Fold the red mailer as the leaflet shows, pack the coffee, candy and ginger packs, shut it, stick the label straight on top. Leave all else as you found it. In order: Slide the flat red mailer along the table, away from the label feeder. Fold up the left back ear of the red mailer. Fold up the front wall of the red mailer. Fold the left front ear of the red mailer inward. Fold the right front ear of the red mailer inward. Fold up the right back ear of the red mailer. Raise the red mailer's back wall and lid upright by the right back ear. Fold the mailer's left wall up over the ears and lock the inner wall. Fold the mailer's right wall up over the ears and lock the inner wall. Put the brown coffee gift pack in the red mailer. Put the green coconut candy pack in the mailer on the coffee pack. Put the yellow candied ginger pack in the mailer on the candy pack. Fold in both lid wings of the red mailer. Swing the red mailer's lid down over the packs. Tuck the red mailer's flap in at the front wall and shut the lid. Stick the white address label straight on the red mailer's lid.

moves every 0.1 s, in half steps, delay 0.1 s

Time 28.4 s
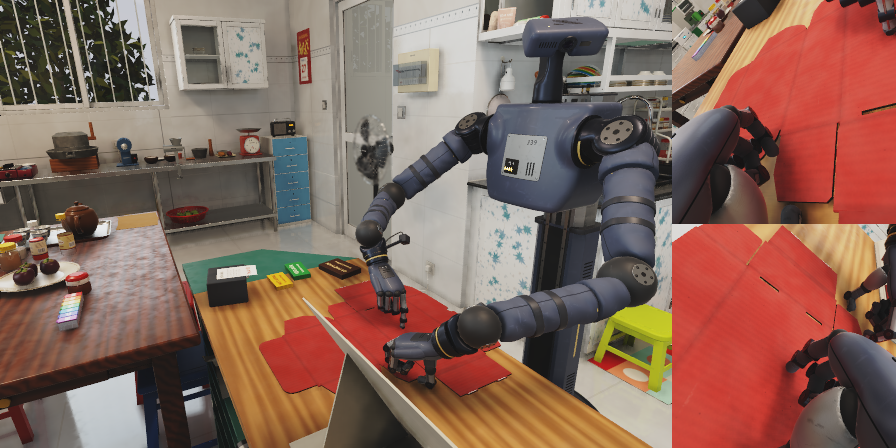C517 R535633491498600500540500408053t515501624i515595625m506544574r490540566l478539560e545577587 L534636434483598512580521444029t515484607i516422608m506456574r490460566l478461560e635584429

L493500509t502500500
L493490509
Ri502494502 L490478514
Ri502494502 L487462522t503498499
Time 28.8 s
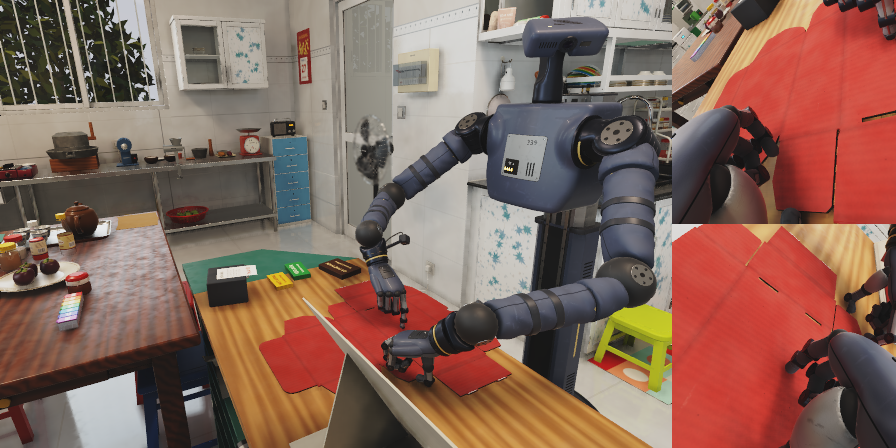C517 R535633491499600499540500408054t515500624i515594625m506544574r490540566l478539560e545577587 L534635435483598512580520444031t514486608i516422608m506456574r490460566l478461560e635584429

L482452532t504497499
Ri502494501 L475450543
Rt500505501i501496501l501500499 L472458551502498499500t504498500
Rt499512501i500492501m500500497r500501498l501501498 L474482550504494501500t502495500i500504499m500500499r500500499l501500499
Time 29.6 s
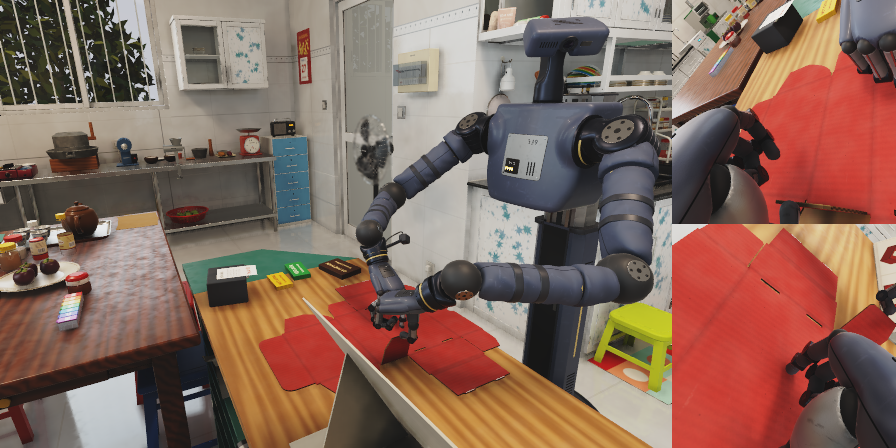C517 R535633492498600499540500408053t514501624i513593626m506544572r490540564l479539557e545577588 L527619448479597512583524449022t516479605i517427607m506456572r490460564l479461558e633583430

Rt501514500i502485500m500500497l501501498 L476542541507486508500t499499501i500505500r500499498l500499498
Rt501508501i502491501m500500497r500500497l501501498 L474526539507484512500t500497500i500504500m500500498r500499498
R500538511t500503501i501496501m500500497l500501498 L478536540505484513500t501498500i500502501
Rt500499500i501498500m500500497r500501497l500500498 L482548532503490508500t501497500i500502500m500500501
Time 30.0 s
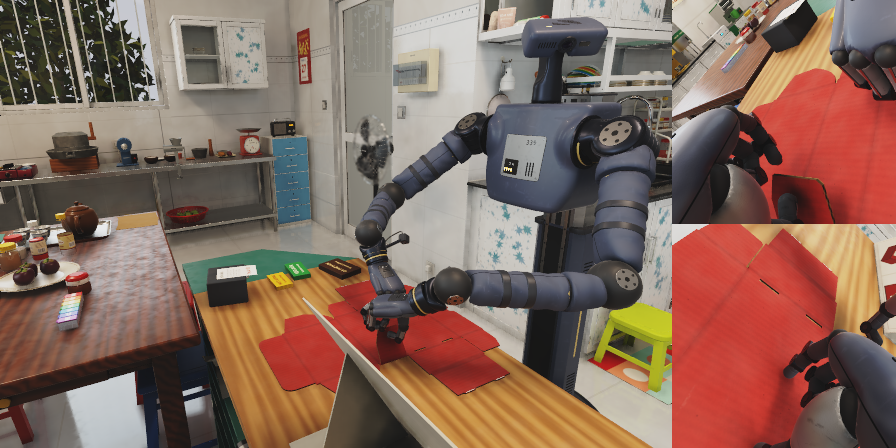C517 R535632491499600500540500408043t515508625i515588626m506544568r491540561l479540555e545577587 L522626457472595514586531459015t516475605i517433606m506456569r490459562l479460556e633589436

Rt500497500i501500500m500501498r499501499l499501499 L485548523t501496500i500503500m500500501
Rt500496500i501501500m500500501 L489530510t501501501i500498501m500500506r500502503l501502503
Rt500496500i501502500m500500503r499501502l500500502 L495514504
Rt499495500i500503500m500499504r500500503l501499503 Lm500500502r500501503l500501503
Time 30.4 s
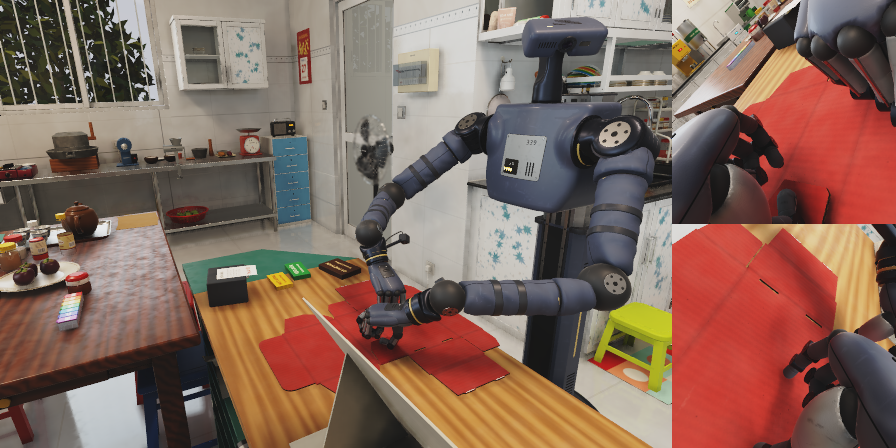C517 R535632491499600500540500408044t515508625i515588625m506544565r490541558l478541553e545577587 L519633462469594513587534464011t517472606i518435606m506456570r490460562l479460556e633592441

R498538511m500500503r500500503 L496508501t501502501m500500501r500500502
Rm500500503r500500503l501499502 Lt501502501r500499501
Rt500494500r500500502l500499502 Lt501502501r500499501l500500501
Ri501504500m500500502r500500502 L497502497
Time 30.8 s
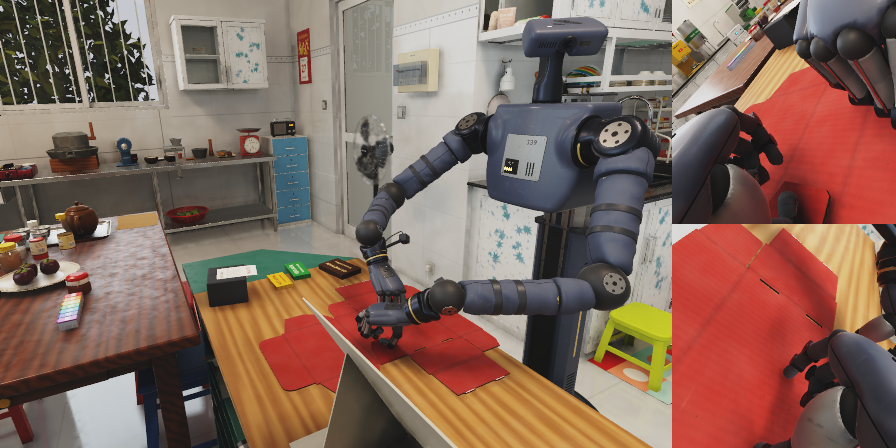C517 R535632491499600500540500408043t515508625i515588625m506544570r490541562l479540556e545577587 L519633462468594513587534463014t516473606i518432607m506456574r490460565l479461559e633592441

L503470486
Ri500504500m500500501l500500501 L511434471t501504501i499498500
Rm500500501r500500501 L518426449499496496500t500503500
L521442435497490492500t499504499i499496500
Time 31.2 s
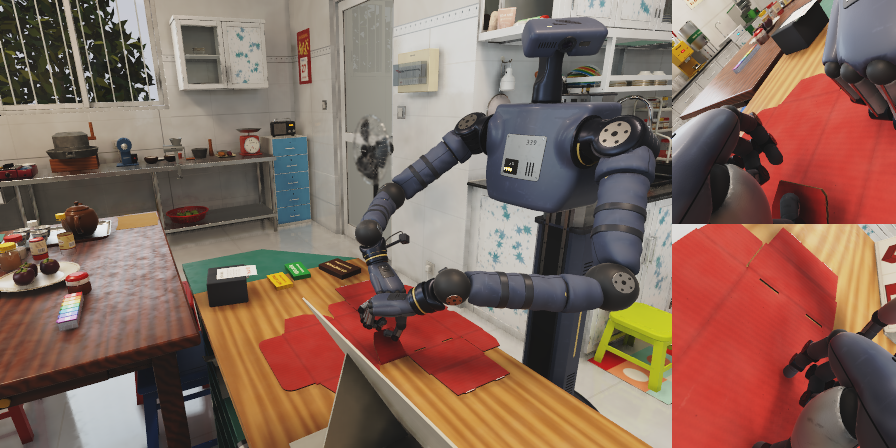C517 R535632491499600500540500408043t516508625i515588625m506544572r490541564l478539558e545577587 L521624458469594513587534464017t517476607i517431607m506456574r490460566l479461560e634591438

Rm500500501 L525460446498484490500t499502499e523478464
L531476469498480490500t499502500i499497500
L555488499499474492500i500498500
L580496520500470494500t500502500i500498500
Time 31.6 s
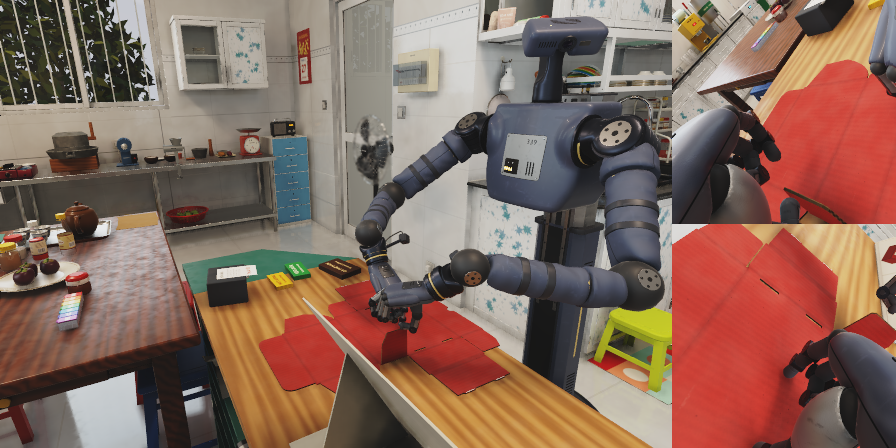C517 R535632491499600500540500408043t516508625i515588625m506544573r490541564l478539558e545577587 L529615449473596507593528475022t516479606i517427608m506456574r490460566l479461560e640587431

L592498530499470496500
L595500533499470496500t500503500i500498500
R500538511504500499500 L593504539499470498500
L587508547500470500500i499498500
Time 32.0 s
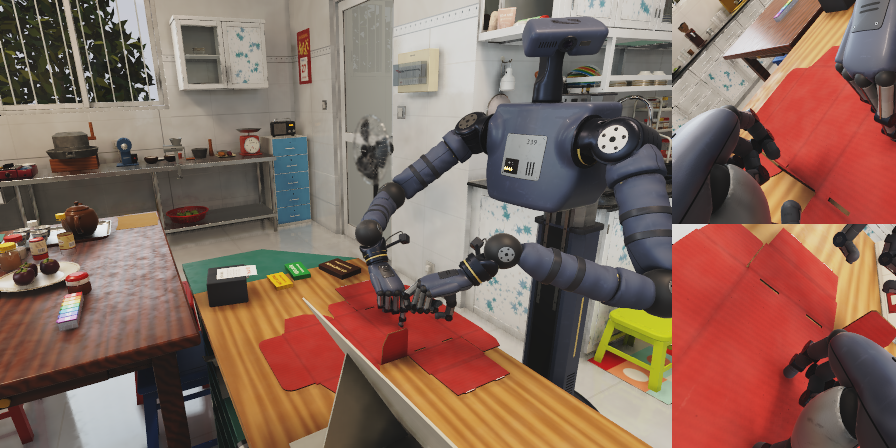C517 R535632491499600500540500408043t516508625i515588625m506544573r490541564l478539558e545577587 L550614456474597501597526496025t517481606i517425608m506456574r490460566l479461560e658593434

L578516561499470504500
L570522575498472507500t500502500i500498500
L559530585498472507500
L547534589498472507500
